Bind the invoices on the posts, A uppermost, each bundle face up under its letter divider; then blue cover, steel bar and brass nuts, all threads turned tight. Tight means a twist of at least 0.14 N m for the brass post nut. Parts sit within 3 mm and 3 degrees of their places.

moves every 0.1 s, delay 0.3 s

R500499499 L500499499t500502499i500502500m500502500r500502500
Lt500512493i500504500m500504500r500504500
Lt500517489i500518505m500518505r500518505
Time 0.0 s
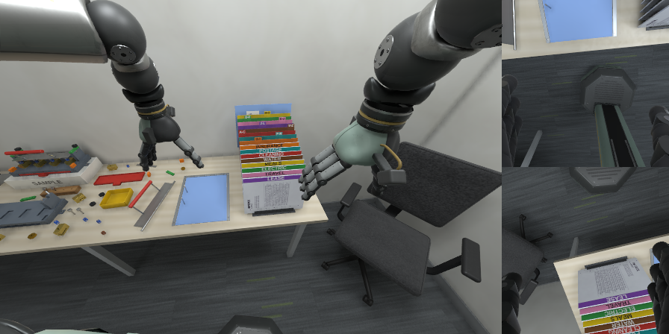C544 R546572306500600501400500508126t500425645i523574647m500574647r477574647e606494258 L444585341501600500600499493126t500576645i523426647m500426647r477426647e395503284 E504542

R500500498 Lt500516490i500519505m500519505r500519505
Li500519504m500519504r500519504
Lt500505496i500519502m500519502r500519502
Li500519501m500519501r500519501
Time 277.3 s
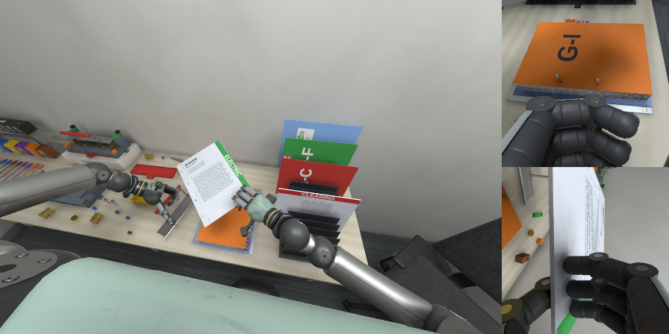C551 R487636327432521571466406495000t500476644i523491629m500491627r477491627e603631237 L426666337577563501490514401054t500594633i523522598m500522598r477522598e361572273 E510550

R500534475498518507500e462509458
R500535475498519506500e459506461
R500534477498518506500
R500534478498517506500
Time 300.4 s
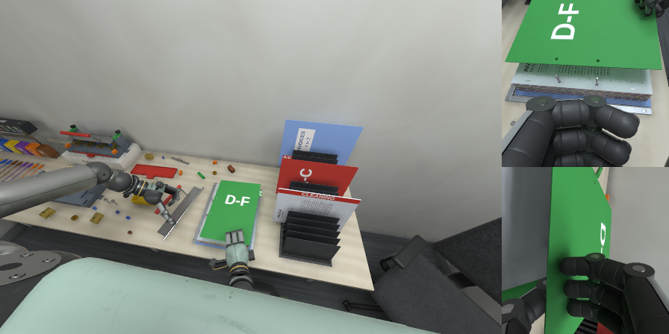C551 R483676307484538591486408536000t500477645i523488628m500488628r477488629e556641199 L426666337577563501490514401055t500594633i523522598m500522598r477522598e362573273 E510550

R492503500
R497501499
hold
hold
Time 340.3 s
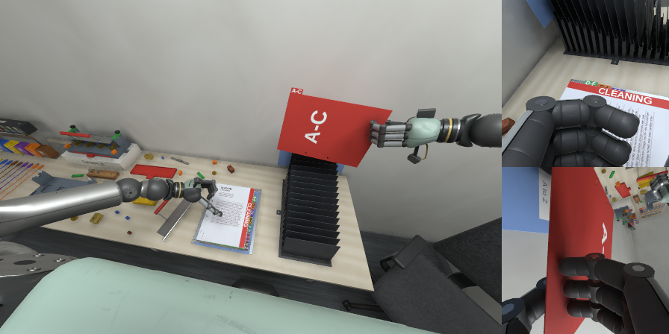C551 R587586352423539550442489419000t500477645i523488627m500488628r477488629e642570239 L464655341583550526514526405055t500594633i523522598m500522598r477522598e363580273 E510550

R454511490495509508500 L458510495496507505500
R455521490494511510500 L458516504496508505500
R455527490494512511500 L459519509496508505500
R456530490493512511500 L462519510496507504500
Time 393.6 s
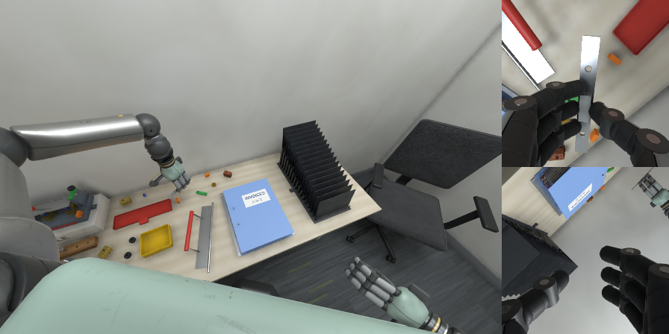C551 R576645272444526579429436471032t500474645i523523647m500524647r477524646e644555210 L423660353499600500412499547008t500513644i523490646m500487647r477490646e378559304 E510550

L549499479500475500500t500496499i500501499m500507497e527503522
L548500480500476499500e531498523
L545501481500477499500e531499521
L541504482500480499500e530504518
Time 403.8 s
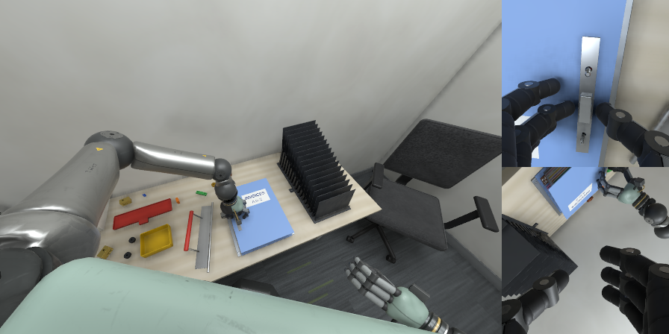C551 R576645272444526579429436471032t500474645i523523647m500524647r477524646e643555210 L482687330508600503406508466021t500520644i523466646m500481646r477462647e412580323 E510550

Lt500508501i500495500m500497500
L499497499t500503500
L499492499t500500498
L499481500t500498499
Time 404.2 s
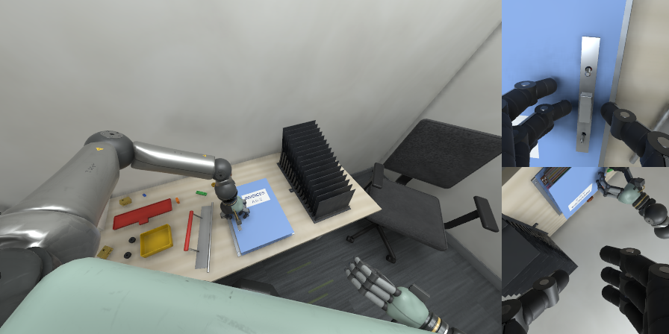C551 R576645272444526579429436471032t500474645i523523647m500524647r477524646e643555210 L482687330508600502406508466030t500526646i523463646m500478647r477460647e412580323 E510550

L499472500t500498499
L499463499t500498500e496478503
L499459499e496475503
L499467500m500499500
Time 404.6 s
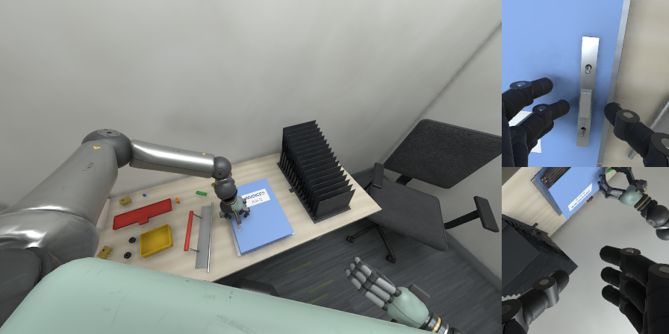C551 R576645272444526579429436471032t500474645i523523647m500524647r477524646e643555210 L482683330508600503406508466034t500528645i523459646m500476647r477459647e411578323 E510550

L499478500
L499489499
hold
hold
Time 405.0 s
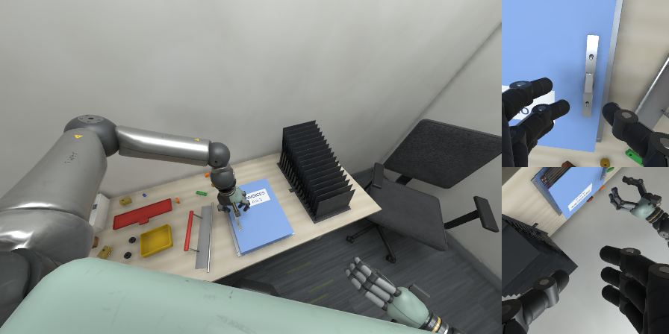C551 R576645272444526579429436471032t500474645i523523647m500524647r477524646e643555210 L482667330508600503406509466032t500526645i523459646m500476647r477459647e408568324 E510550

L495500505t500503500i500502501m500497500r500502500
L491501512i500505501r500505500
L484502522499501501500t500502500i500509500m500498500r500508500
L477504530499501502500i500511500r500511500
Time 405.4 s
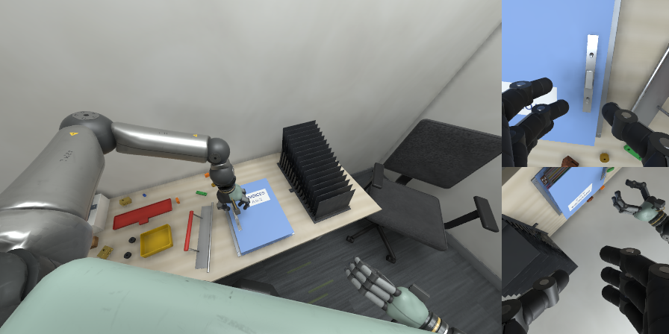C551 R576645272444526579429436471032t500474645i523523647m500524647r477524646e643555210 L482665330508600503406508466033t500526645i523459646m500475647r477459647e408567324 E510550

L473507536500501502500t500498500i500500499m500501500r500500499
L472509538500502502500t500493498i500501500m500504499r500501499
L472509539500502502500t500501500i500503500m500500499r500503500e500498500
L472508539500501502500t500502500m500499500e502497501
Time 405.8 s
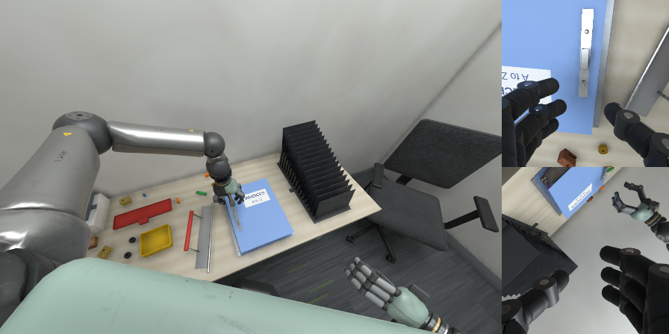C551 R576645272444526579429436471032t500474645i523523647m500524647r477524646e643555210 L475666339506600502406506466037t500528645i523467647m500473647r477467647e405566323 E510550

L472508538500501502500i500505500r500505500e506499503
L472509538500501502500
L474511536500501502500
L477515532500501502500
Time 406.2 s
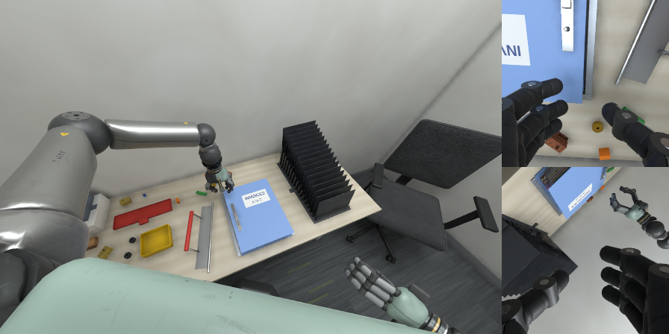C551 R576645272444526579429436471032t500474645i523523647m500524647r477524646e644555210 L463670357504600501405504469035t500527645i523470647m500474646r477470647e404566323 E510550

L481520526r500501500
L484524521501501501500
L487526516
L490525513
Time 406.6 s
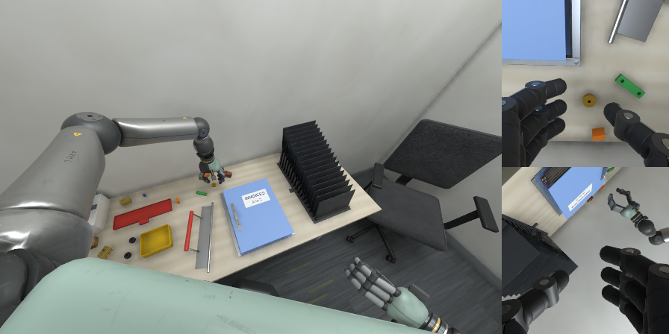C551 R576645272444526579429436471032t500474645i523523647m500524647r477524646e644555210 L452676373501600500405501470037t500528645i523473646m500473647r477472646e409568324 E510550

L492519508
L495511505
L498504502
L499501500500500500500
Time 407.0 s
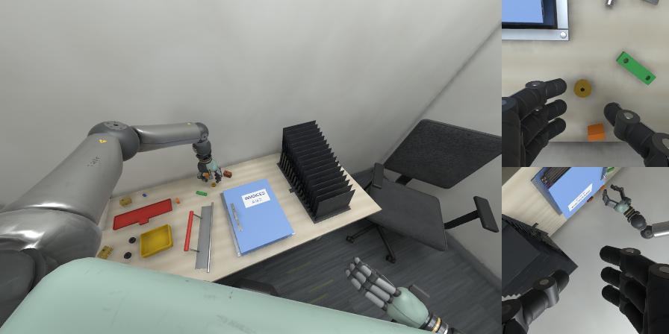C551 R576645272444526579429436471032t500474645i523523647m500524647r477524646e644555210 L447687381500600500404500471037t500528645i523473646m500473647r477473646e417575326 E510550

hold
hold
hold
L500503497501502498500t500499500m500501500
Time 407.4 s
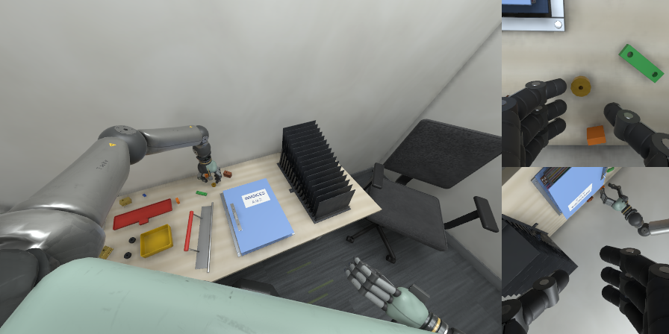C551 R576645272444526579429436471032t500474645i523523647m500524647r477524646e643555210 L445690383500600500404500471037t500528645i523473646m500473647r477473646e419578326 E510550

L502508496501504497500t500496499i500502499m500503499r500502499
L502514495501506496500t500499500i500501500m500501500r500501500
L503516496501506495500
L502514497501504496500t500501501
L501510499
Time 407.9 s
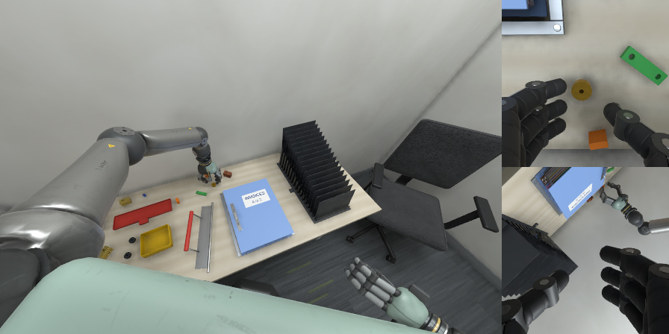C551 R576645272444526579429436471032t500474645i523523647m500524647r477524646e643555210 L446692382502600501403502474035t500527644i523473646m500474647r477473646e418579325 E510550

L500506499
L499504499
hold
hold
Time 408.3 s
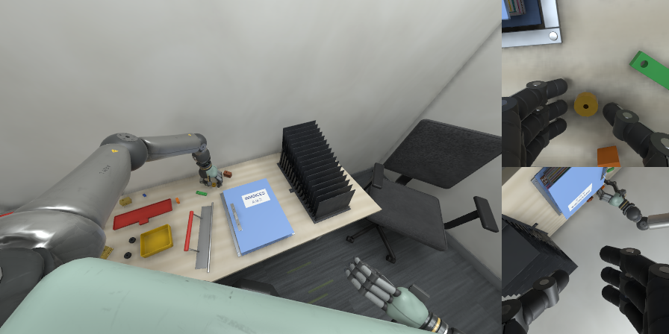C551 R576645272444526579429436471032t500474645i523523647m500524647r477524646e644555210 L447698381507600502402507480035t500527645i523474646m500474647r477474646e418583324 E510550

hold
Lt500496500i500503500m500504500r500503500
Lt500493500i500507500m500507500r500506500
Lt500490500i500510500m500510500r500509500
Lt500495500i500505500m500505500r500506500
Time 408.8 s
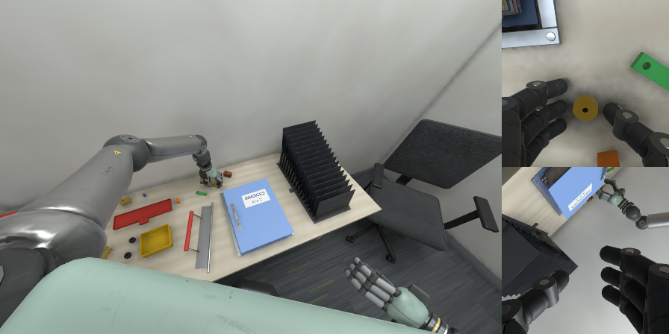C551 R576645272444526579429436471032t500474645i523523647m500524647r477524646e643555210 L447700381507600502402507480035t500527645i523474646m500474647r477474646e419583324 E510550

Lt500494500i500505500m500505500r500505500
Lt500498499i500500501m500502499r500499500
Lt500495498i500502500m500504499r500501500
Lt500491497i500503499m500506498r500503499
